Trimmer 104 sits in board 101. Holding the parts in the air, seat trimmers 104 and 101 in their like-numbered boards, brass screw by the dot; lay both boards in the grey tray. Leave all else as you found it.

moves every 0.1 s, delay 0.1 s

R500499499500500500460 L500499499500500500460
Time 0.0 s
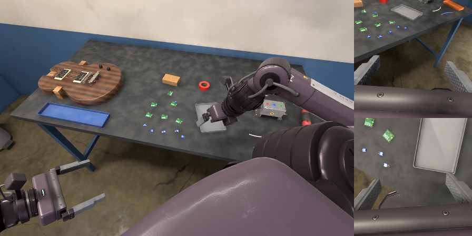C553 R535630347475592529593514535110e613572285 L444620288573543554561496420110e395590176

R497501503500502500460 L503499503502499501460
R492504509499505499460e498482526 L507499510504498502460
R487507518498508498500e493468545 L513498519507497502460
R481511525498511497460e483463559 L518497527510496504460
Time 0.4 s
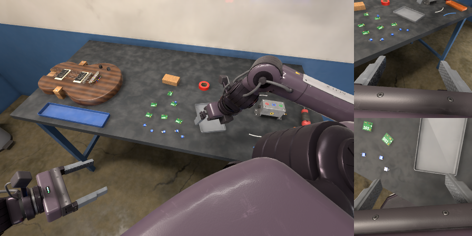C553 R532632350478593530594513530100e612569291 L446620292571542557562501422083e395592177

R476514531498514497460e471466565 L522497533512495505460
R473515533497516497467 L524496536514494506460
R471514534498516497500 L525496536514493507468
R471514534499517497500 L526495536514492507500
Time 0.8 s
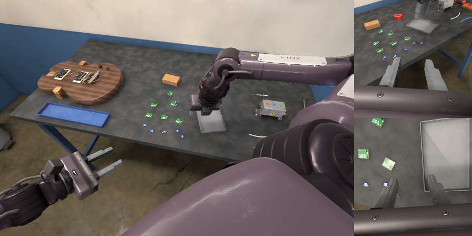C553 R521638364489595529599509508045e600553317 L457619307563535569567520429033e400601184

R472514534499517497500 L526495536513492507500
R472514534499517497500 L525496536513492508500
R472514533500516497500 L524496535512492508500e520517526
R473513531501515497500 L523496533511492508500e505504530
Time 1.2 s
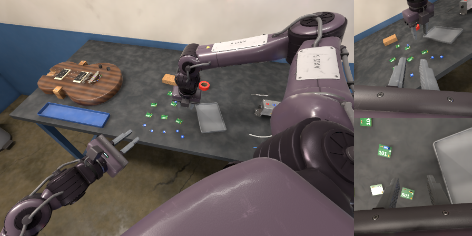C553 R509645380501596528598504482045e574546337 L468617324551527582571541443023e409611194

R476510528501513497500 L521496531511493508500e487487538
R481508522501510498500 L518497527509494507500e480478543
R486506516501508499500 L514498521507494506500e484478541
R491504511501506499500 L511498515506495504500e492484532
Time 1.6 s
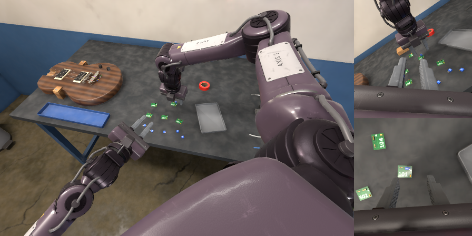C553 R499651391510595528593501464045e553548343 L477616338540520590571556457023e407607210

R494501506501504499500 L508498510505497503500e497488524
R497499502 L505498506503498502500e499492518
L503498504502498502500e500495512
hold
